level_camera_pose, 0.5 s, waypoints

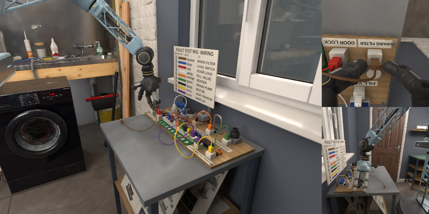R -50 386 1017, 11 99 9, -47 -3 88, 27, tips 0 -26 175, 30 124 157, 0 24 178, -30 124 158. Base. Camera 447, -1 36 93, 100 2 0
R487597504511599509453497588027t500500500i500500500m500500500r500500500 B500500500

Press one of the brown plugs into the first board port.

R487596504500600500416500555026t500501500r500501499
